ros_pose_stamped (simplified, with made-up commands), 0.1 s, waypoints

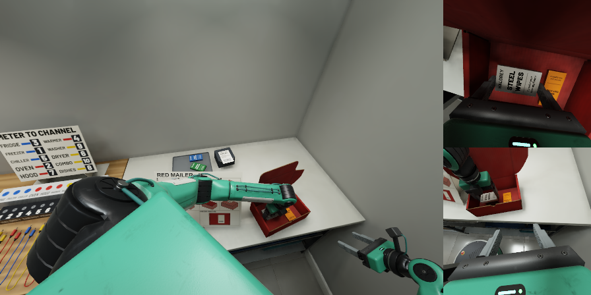R 594 -185 183, 31 63 -71, 89 -45 0, 70. L 580 97 46, 3 9 -100, 89 -46 -1, 89. Base. Head 40 42. Camera 120 53 861, 56 48 -68, 65 -76 0
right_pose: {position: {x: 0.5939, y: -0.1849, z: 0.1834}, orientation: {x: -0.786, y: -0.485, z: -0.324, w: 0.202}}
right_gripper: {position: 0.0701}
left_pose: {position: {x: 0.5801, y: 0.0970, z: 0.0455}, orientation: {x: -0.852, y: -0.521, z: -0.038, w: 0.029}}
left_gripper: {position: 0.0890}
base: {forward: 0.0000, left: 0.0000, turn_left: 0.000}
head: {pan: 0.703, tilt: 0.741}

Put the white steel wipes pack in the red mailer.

right_pose: {position: {x: 0.5943, y: -0.1840, z: 0.1834}, orientation: {x: -0.786, y: -0.486, z: -0.324, w: 0.202}}
left_pose: {position: {x: 0.5795, y: 0.0979, z: 0.0184}, orientation: {x: -0.852, y: -0.522, z: -0.040, w: 0.026}}
left_gripper: {position: 0.0746}
base: {forward: 0.0000, left: 0.0000, turn_left: -0.001}
head: {pan: 0.697, tilt: 0.742}
